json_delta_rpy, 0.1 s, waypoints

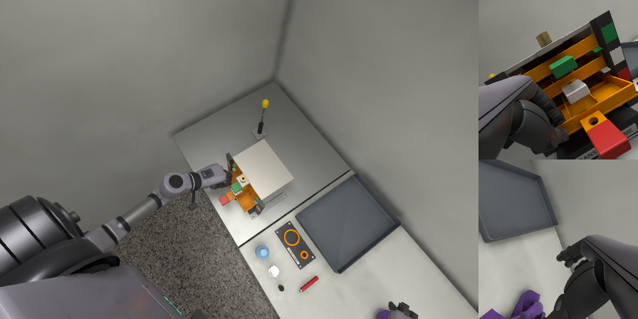R 300 -425 215, -4 -39 -92, 100 6 -7, 96, tips 15 -12 123, 26 105 124, 5 106 125, -16 106 122, -40 102 103. L 344 209 127, 27 -28 -92, -88 33 -36, 0, tips 15 -39 124, 21 -51 126, 5 -50 125, -12 -43 56, -28 -40 50. Base. Head 39 69. Camera 203 35 950, 28 23 -93, 63 -78 0

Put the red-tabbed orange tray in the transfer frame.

{"right": {"position": {"x": -0.1, "y": 0.0, "z": 0.6}, "rotation": {"roll": 0.3, "pitch": 0.1, "yaw": 0.2}, "thumb": {"thumb_x": 0.0, "thumb_y": 0.1, "thumb_z": 0.0}}, "left": {"position": {"x": 12.2, "y": -4.2, "z": 0.9}, "rotation": {"roll": -0.7, "pitch": 0.2, "yaw": 0.0}, "thumb": {"thumb_x": 4.1, "thumb_y": -28.5, "thumb_z": -13.4}, "index": {"index_x": -2.0, "index_y": 18.9, "index_z": -9.0}, "middle": {"middle_x": 0.0, "middle_y": 14.6, "middle_z": -8.5}, "ring": {"ring_x": 0.2, "ring_y": 0.9, "ring_z": 0.0}, "little": {"little_x": 0.3, "little_y": 0.3, "little_z": 0.2}}, "base": {"forward": 0.1, "left": 0.1, "turn_left": 0.0}, "head": {"pan": -1.0, "tilt": 0.0}}
